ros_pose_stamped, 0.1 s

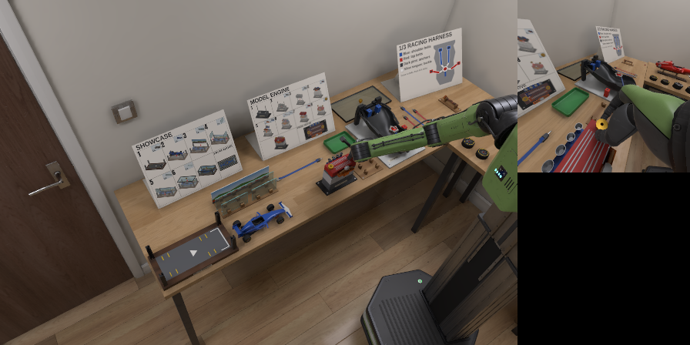R 304 -522 148, 20 -33 -92, -86 -51 0, 9, tips 15 31 124, 15 66 126, 7 44 64, -10 42 57. Base. Camera 924 547 1447, -12 -63 -77, -98 20 0
pose: {position: {x: 0.3038, y: -0.5218, z: 0.1480}, orientation: {x: 0.852, y: -0.485, z: 0.173, w: 0.096}}
gripper: {position: 0.0088}
thumb: {thumb_x: 0.0152, thumb_y: 0.0311, thumb_z: 0.1242}
index: {index_x: 0.0155, index_y: 0.0656, index_z: 0.1258}
middle: {middle_x: 0.0069, middle_y: 0.0441, middle_z: 0.0643}
ring: {ring_x: -0.0100, ring_y: 0.0415, ring_z: 0.0571}
base: {forward: 0.0000, left: 0.0000, turn_left: 0.000}

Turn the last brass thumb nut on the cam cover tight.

pose: {position: {x: 0.3013, y: -0.5232, z: 0.1477}, orientation: {x: 0.911, y: -0.366, z: 0.175, w: 0.071}}
gripper: {position: 0.0104}
thumb: {thumb_x: 0.0152, thumb_y: 0.0291, thumb_z: 0.1242}
index: {index_x: 0.0155, index_y: 0.0666, index_z: 0.1258}
middle: {middle_x: 0.0069, middle_y: 0.0442, middle_z: 0.0659}
ring: {ring_x: -0.0100, ring_y: 0.0415, ring_z: 0.0582}
base: {forward: 0.0001, left: 0.0000, turn_left: 0.000}
